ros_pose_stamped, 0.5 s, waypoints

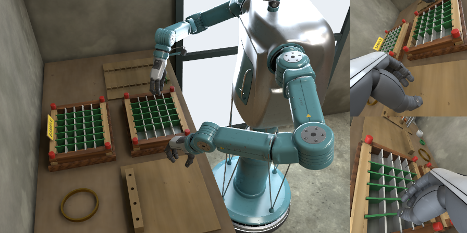R 460 -78 112, -2 3 -100, 51 86 2, 13, tips 15 33 124, 21 61 126, 4 61 125. L 413 333 138, 0 0 -100, -74 68 0, 33, tips 15 -23 124, 21 -71 125, 4 -71 126. Base. Camera 507 1091 1065, -7 -72 -69, -100 10 0
right_pose: {position: {x: 0.4599, y: -0.0776, z: 0.1118}, orientation: {x: -0.264, y: -0.964, z: -0.014, w: 0.013}}
right_gripper: {position: 0.0131}
right_thumb: {thumb_x: 0.0151, thumb_y: 0.0327, thumb_z: 0.1244}
right_index: {index_x: 0.0214, index_y: 0.0609, index_z: 0.1256}
right_middle: {middle_x: 0.0043, middle_y: 0.0607, middle_z: 0.1251}
left_pose: {position: {x: 0.4134, y: 0.3335, z: 0.1380}, orientation: {x: 0.402, y: -0.916, z: 0.000, w: 0.002}}
left_gripper: {position: 0.0333}
left_thumb: {thumb_x: 0.0155, thumb_y: -0.0225, thumb_z: 0.1244}
left_index: {index_x: 0.0213, index_y: -0.0707, index_z: 0.1252}
left_middle: {middle_x: 0.0036, middle_y: -0.0709, middle_z: 0.1257}
base: {forward: 0.0000, left: 0.0000, turn_left: 0.000}

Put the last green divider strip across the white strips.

right_pose: {position: {x: 0.4437, y: -0.2257, z: 0.1113}, orientation: {x: -0.536, y: -0.844, z: -0.006, w: 0.004}}
right_thumb: {thumb_x: 0.0152, thumb_y: 0.0328, thumb_z: 0.1245}
right_index: {index_x: 0.0209, index_y: 0.0613, index_z: 0.1259}
left_pose: {position: {x: 0.4134, y: 0.3334, z: 0.1382}, orientation: {x: 0.402, y: -0.916, z: 0.000, w: 0.001}}
left_gripper: {position: 0.0338}
left_thumb: {thumb_x: 0.0155, thumb_y: -0.0226, thumb_z: 0.1244}
left_index: {index_x: 0.0213, index_y: -0.0708, index_z: 0.1252}
left_middle: {middle_x: 0.0036, middle_y: -0.0710, middle_z: 0.1256}
base: {forward: 0.0000, left: -0.0001, turn_left: 0.000}
